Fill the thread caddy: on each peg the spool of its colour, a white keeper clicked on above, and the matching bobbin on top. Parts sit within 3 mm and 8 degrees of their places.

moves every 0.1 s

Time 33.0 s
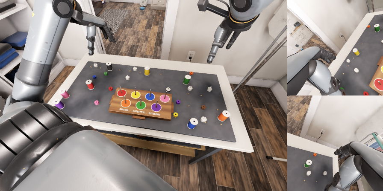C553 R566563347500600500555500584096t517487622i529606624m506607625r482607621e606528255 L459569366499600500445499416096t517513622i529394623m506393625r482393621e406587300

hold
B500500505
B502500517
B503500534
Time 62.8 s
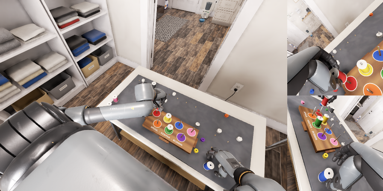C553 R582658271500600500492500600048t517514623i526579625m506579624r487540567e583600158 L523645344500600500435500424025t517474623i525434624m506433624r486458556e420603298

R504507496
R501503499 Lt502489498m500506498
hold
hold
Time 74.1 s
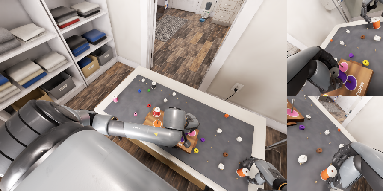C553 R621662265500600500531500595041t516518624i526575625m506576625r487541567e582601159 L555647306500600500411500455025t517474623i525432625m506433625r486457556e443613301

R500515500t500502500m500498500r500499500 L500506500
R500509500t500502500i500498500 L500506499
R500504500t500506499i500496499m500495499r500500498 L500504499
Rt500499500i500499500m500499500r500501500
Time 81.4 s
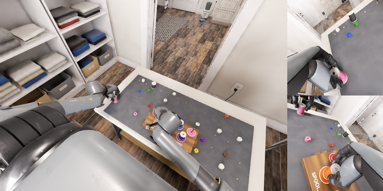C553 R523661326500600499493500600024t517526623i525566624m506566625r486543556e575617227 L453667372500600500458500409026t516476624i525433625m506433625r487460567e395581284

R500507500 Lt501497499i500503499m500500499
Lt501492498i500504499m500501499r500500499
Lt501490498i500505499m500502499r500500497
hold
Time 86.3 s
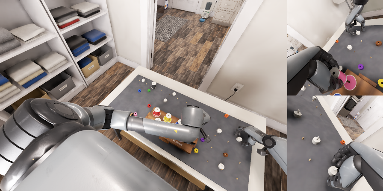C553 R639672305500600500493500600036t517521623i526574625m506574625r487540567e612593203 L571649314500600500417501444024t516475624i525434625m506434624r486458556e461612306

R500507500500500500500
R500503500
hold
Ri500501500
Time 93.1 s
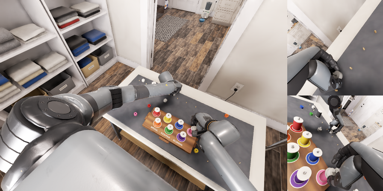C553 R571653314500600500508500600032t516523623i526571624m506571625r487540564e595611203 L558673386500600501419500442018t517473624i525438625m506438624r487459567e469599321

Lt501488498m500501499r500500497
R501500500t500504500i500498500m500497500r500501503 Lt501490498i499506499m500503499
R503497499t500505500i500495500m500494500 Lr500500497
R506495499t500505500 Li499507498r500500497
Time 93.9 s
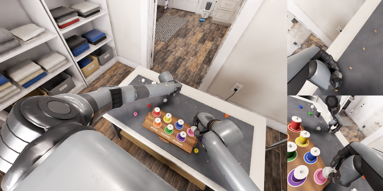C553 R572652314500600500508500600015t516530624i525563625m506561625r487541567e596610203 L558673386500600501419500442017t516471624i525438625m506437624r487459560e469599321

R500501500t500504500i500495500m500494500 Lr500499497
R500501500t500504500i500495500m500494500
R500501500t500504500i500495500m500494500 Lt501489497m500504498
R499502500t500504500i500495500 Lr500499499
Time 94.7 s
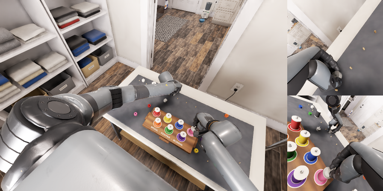C553 R573653315500600502508498600000t516536624i524553625m506550624r487541567e596611203 L558673386500600501419500442016t516471624i525438625m506438624r486458557e469599321

R500517498m500498499r500500497
R500518497i500498499
Rr500500497 L501501501499500500500
R500516497
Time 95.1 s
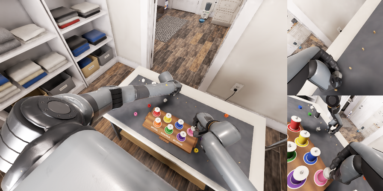C552 R573654316500600503508497600000t515535624i524553624m506548623r487541564e595611204 L558673386500600500419500442016t516471624i525438625m506438624r486458557e470599322

R501510497r500500497
R501504497
R501499497
R500496498498500500500m500499500r500501498
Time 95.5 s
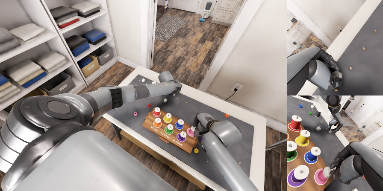C553 R572653314500600500508500600000t516538623i524554625m506549624r487541561e595610202 L558673386500600500419500442016t516471624i525438625m506438624r486458557e469599321

R500495499i500496499
Rt501504499
hold
hold
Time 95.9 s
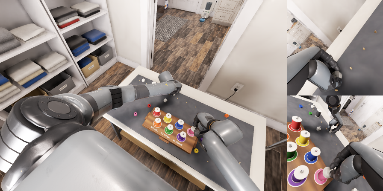C553 R572652314500600500508500600000t516538623i524554625m506548624r487542560e596610203 L558673386500600500419500442016t516471624i525438625m506438624r486458557e469599321

R504491500t501503500 L499490497e491496504
R510485500500501500500t500501500i500499500 L497480492t503489497m500504499
R525492500500502500500t500499500i500502500m500501500 L492476479t503488497i499508498
R539503501500503500500t500493500i501508501m500510501r500499503 L488476465500501500500
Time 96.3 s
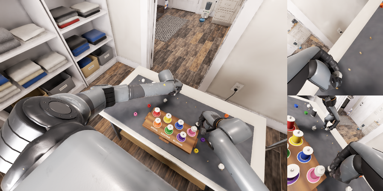C553 R580649314500600500510500599000t516537624i524554625m506549624r487542560e598608203 L556665380500600501419500442016t517471624i525438625m506438624r486458557e462598322

R547512502500503500500t500488500i501513500m500516500r500499505 L485478457
R550516502500503500500t500484500i502516500m500520500r500499505 L484479453499501500500
R548519502500504500500t500484500i502516500m500518500r500500504e510490498 L483481453
R547520502500504500500t501490500 L483483453499501500500
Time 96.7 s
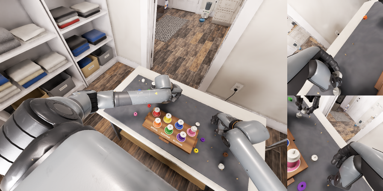C553 R598655315499600499515501599030t516523624i526569625m506569624r487540565e603604202 L549657363500600501418501443016t517471624i525438626m506438624r486458557e445601317

R541521501500503499500t501496500r500500502 L482484452
R534520501501503499500m500502500 L482485452
R522517501 L484488456499501500500
R511514500500501500500 L486493461
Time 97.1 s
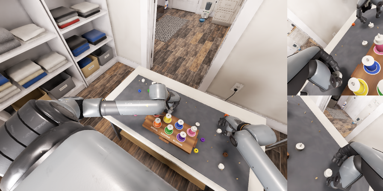C553 R614664316500600500518500598040t517519624i526575625m506575624r487540567e604603203 L541650341501600501417501444016t517471624i525438626m506438624r486458557e433603310

R504509500 L490500472e488501492
L494504483
L497504492
hold
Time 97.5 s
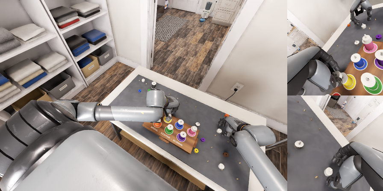C553 R614665316500600500519501598040t517519624i526575625m506575624r487540567e604604204 L539650334501600500417501444016t517471624i525438626m506438624r486458557e429603307

Lt501488497i499508497
hold
Rt500503500i500497500m500498500
R500504502i500498500m500499500 L501503500
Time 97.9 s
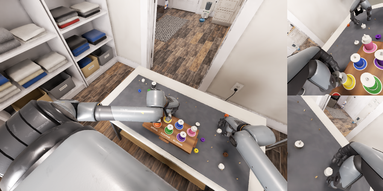C553 R614666316500600500519500598037t517520624i526574625m506574624r487540567e604604204 L539651334500600500417501444016t516471624i525438625m506438624r486458557e429603307

R500508504t500507499i500497499m500497499r500500499 L501505500
R500513503t500503500i500497500m500497500r500499500 L501506500
R500516502t500503500i500498500m500499500r500500499 L500506500
R500515500t500500501m500499500r500500501 L499507500
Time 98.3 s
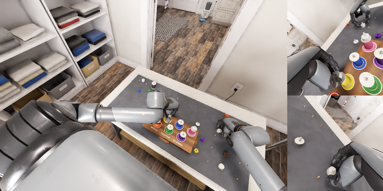C553 R614672317500600499519501598031t517524623i526571625m506572624r487540566e602605206 L539653334501600500417501444016t516471624i525438625m506438624r486458557e429604306

R499509500t500501500i500499500 L499508500
Rt500505499i500497500m500497500r500500499
R500501500t500499500i500499500m500499501r500500499
Rr500500499
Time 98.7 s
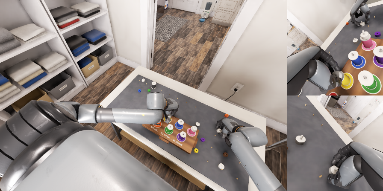C553 R614673317500600500519500598027t517526623i526569625m506570625r487540566e601606206 L539655334500600500417500444016t516471624i525438625m506438624r486458557e429604305

Ri500501500r500500501
Rt500502500i500497500m500497500 Lt501491498i500506498m500503499
R500500500500501500500t500505500i500495500m500494500 L500500500500502500500t500497500i500502500m500501500
R500500500500502500500t500506500 L500500500500503500500t500501500i500499500m500499500
R500500500500502500500t500505500i500495500m500494500 Lt500501500i500499500m500498500
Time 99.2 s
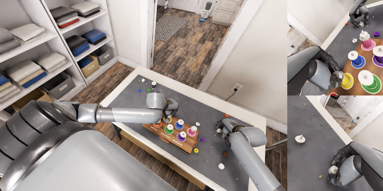C553 R614673317500600500520500598021t517528624i525565625m506566625r487540567e601606206 L539655334501600500416501446018t516472624i525438625m506437624r486458557e429604306

Rt500504500i500495500m500494500 Lt500501500i500498500m500498500
Rt500499500i500495500m500499500 Lt500502500i500498500m500497500
Rt500503499i500499500m500498499 L500499500t500505500i501493500m500494500r500501502
Rt500508498i500498499m500497498r500500499 L500495500t501506499i501493499r500501505
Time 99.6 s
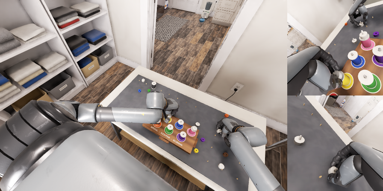C553 R614673317500600500521500598019t517527624i525562625m506563625r487540567e601606206 L539655334500600500416500446024t516475624i525434625m506434624r487458557e429604306

Rt501512497i500498499m500495498r500500497 L500491500t501503499r500502506
Rt501509498m500496499 L500492500r500501506
Rt501509498i500496499m500496498r500500497 Lt500499500r500501505
Rm500495498r500500497 Lr500500504
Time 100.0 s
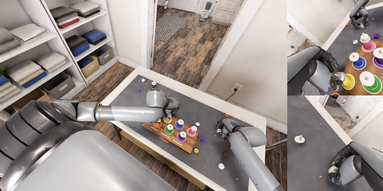C553 R614673317500600500521500598017t517530624i525563625m506563625r487540564e601606206 L539652334501600500416501446032t517477623i526429624m506430624r487460564e429603307

Rr500500497
Rr500500497 L500500500t500498500i500502500m500502500
Rr500500497 L499498502t500495500i500504500m500505500
Rt501509498 L497496504
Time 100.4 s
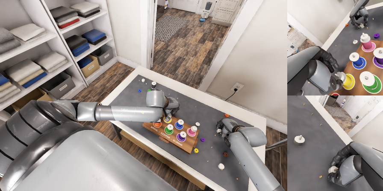C553 R614673317500600500521500598017t517530624i525562625m506563625r487540560e601606206 L539652334500600500416500446028t517475623i526431624m506432624r487460566e429603307

Rr500501497 Lt500496500i500504500m500505500
Rt501510497 L499499501t500497500i500504500m500505500
L500501501t500497500i500504500m500505500
Rr500501499 Lt500497500i500504500m500505500
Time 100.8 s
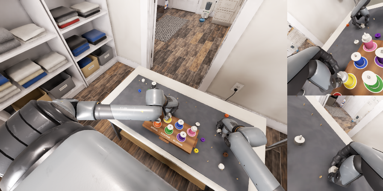C553 R614673317500600500521500598016t517530623i525563625m506563625r487541557e601606206 L538651335500600500416500446018t517471623i525436624m506438625r487460566e428602307

Rt500509498i500495498 L500501500t500496500i500504500m500505500
Lt500496500i500504500m500505500
Lt500496500i500504500m500505500
L500501500t500496500i500504500m500505500
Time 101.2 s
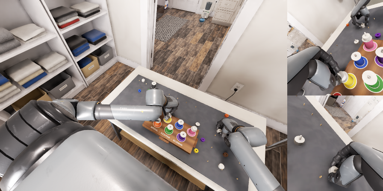C553 R614673317500600500521500598016t517530624i525562624m506563625r487542557e601606206 L538651335500600500416500446008t517467623i525440624m506444625r487460566e428602307

L500504500t500496500i500504500m500505500
L500507499t500496500i500505500
L500509499t500496500i500505500
L499513499500500501500t500495500i500499500
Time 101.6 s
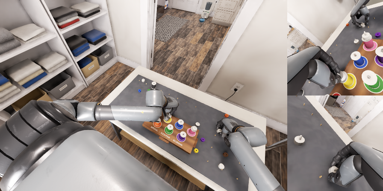C553 R614673317500600500521500598016t517530624i525562624m506563625r487542557e601606206 L539653335501600501416501446001t517464624i524444625m506448625r487460567e429603307

L498516499t501497499i500501499m500501499
R501501501 L498517499t501494498i500503499m500503499r500500498
Lr500500497
L499515499m500503499
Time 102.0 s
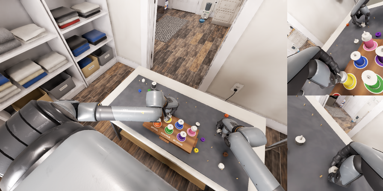C552 R614673318500600500521500598016t517530624i525562624m506563625r487542557e601607207 L539653336501600502416502446000t516464624i524445625m506449625r487460565e429603307

R502501501 L498509499r500500497
L498503499
L499499499r500500497
R499500501 L498495499r500499498
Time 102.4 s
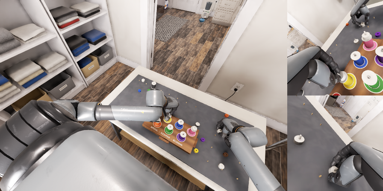C553 R614673317500600500521500598016t517530624i525562624m506563625r487542557e600606206 L538653335500600500416500446000t516463624i524444625m506449625r487460562e429603307

L498494499r500499498
Lt501496499
hold
Lr500500501
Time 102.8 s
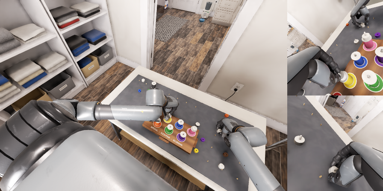C553 R614673317500600500521500598016t517530624i525562624m506563625r487542557e601606206 L538651335500600500416500446000t517461623i524444625m506451624r487459560e428602307

R500498500 L501498500t500498500i500503499
R499489500 L500491503t500499500i500501500r500500501
R497479500 L500486508t500500499i500499500m500499500r500500499
R486470501500498500500t502510497i500497499r500501500 L500493521t500503500i500496500m500496500r500501500
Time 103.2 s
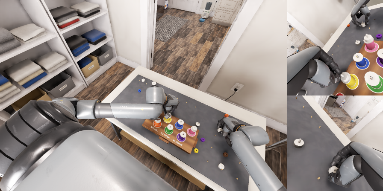C553 R614669317500600500521500598016t517530624i525562624m506563625r487542557e602605205 L538648337500600500416500446000t516461623i524445625m506450624r487459561e428601309

R474467503500497500500 L501504536500499500500t500509500i501492500m500488500r500501503
R464468505500497500500 L500512544t500514501i501488500m500483501r500501505
R457472506500497500500t501511497i500495499m500494498 L500516546500499499500t500518501i501484500m500480501
R453476506500497500500 L500519544t500514500i501487500m500485500r500500503
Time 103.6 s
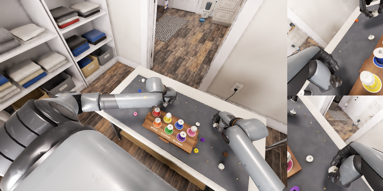C553 R599655319500600500517500599016t518530623i525563624m506563625r486543557e601606205 L538652354500600500416500445024t516474624i525433625m506434625r487460565e432599313

R451479506500496500500 L501520542501499500500t500508500m500491500
R451482506499496500500e493505513 L500520536
R450485506499496501500e492505515 L500520529500499500500r500500501
R449489506500496501500 L500518519
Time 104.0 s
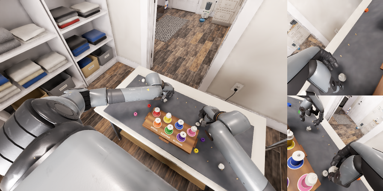C553 R578647321500600500511500599016t518530623i525563625m506563625r486543557e598609210 L539661370500600500417500444040t516482624i526425625m506425625r487460566e439599317

R449494506500497500500 L500514509
R454500505500497500500 L499508502
R461507504
R476513502500498500500
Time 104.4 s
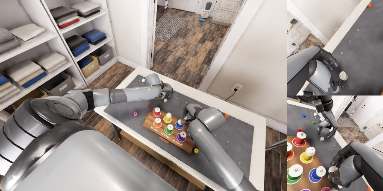C553 R558647323500600500507500600016t518530623i525563625m506563625r486543557e591613217 L539665372500600500417500444040t516482624i526425625m506425625r487460567e441599317

R489514501
R497510500
Rt500510498
L500500500
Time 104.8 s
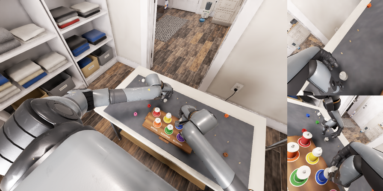C553 R555651324500600499506501600016t518530623i525563625m506563625r486543557e588614217 L539665372500600500417500444040t516482624i526425625m506425625r487460567e441599317

hold
R500500500 Lt500496500i500503500m500503500
R500502500 L503504499i500502500m500501500
R500505500 L505508498t501492499i500504499m500503499r500500498
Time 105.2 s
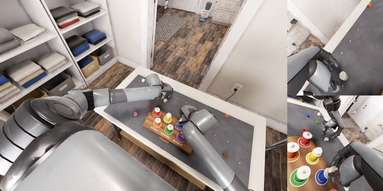C553 R555652324500600500506500600016t517530624i525562625m506563625r486543557e589614217 L539666372500600500417500444036t516479624i526427625m506427625r487460567e441600317

R500505500 L504513498t500499500i500501500m500501500r500500501
R500505500 L501516499t501496499i500502499m500502499r500500499
R500507500 L500514500t500501500i500501500m500501500r500500501
R500508500 L500509500t500498500
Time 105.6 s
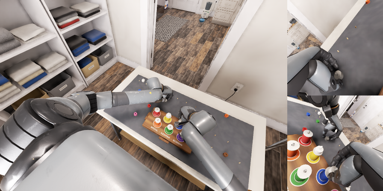C553 R555654324500600500506500600016t517530624i525562625m506563625r486543557e588614216 L540672372500600500417500444030t517475623i526429624m506428624r487460566e444602316

R500505499 L500504500t500495499i500502500m500502500r500500499
R500502499 Lt501491498i500504499m500504499r500500497
Lt500501500i500499500m500500501r500500501
Lt500505501i500499501m500500501r500500501
